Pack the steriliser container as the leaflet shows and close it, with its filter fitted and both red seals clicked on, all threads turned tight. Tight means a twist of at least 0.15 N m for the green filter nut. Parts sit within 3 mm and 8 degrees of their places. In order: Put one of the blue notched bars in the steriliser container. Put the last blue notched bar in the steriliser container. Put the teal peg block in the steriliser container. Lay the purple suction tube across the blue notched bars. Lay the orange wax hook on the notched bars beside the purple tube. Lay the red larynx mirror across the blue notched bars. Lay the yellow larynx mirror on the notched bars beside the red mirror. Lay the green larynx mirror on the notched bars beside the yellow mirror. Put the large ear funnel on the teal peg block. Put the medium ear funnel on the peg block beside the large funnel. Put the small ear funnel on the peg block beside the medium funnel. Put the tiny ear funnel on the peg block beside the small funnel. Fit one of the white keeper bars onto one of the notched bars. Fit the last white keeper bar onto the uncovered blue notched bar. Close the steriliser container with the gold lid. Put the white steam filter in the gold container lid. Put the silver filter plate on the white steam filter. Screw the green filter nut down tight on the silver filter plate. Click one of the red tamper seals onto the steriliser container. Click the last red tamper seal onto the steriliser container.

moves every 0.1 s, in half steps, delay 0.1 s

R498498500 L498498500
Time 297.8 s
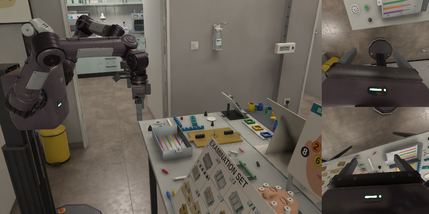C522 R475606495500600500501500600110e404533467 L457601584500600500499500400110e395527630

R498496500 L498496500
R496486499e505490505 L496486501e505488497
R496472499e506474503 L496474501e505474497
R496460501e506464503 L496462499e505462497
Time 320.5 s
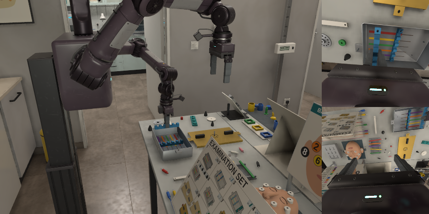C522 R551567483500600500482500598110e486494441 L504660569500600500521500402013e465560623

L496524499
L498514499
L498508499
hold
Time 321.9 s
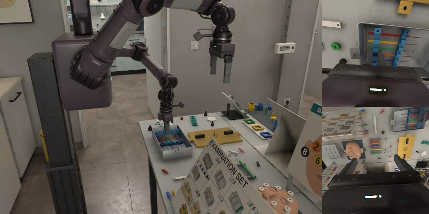C522 R551567483500600500482500598110e486494441 L504669569500600500521500402013e466564621

L498510499
L497510501
L497508501
L498508499
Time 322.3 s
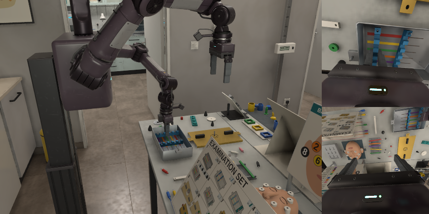C522 R551567483500600500482500598110e486494441 L504671569500600500521500402013e466565621

L498510499
L498510499
L498510499
L498510499
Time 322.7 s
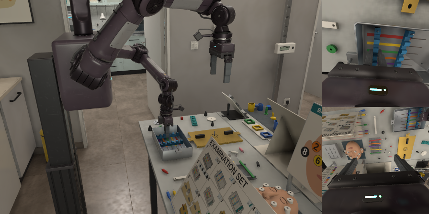C522 R551567483500600500482500598110e486494441 L504674569500600500521500402013e466567620

L498508499
L498498499
hold
hold
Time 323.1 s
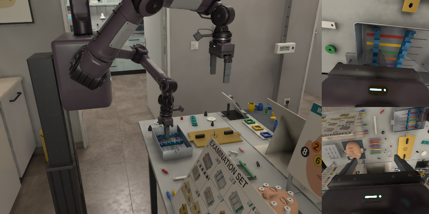C522 R551567483500600500482500598110e487494441 L504674569500600500521500402013e466567620

hold
hold
hold
L498498499500500500515
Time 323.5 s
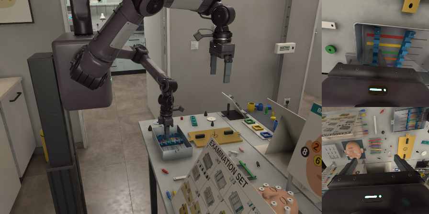C522 R551567483500600500482500598110e486494441 L504674569500600500521500402013e466567620

hold
hold
hold
hold
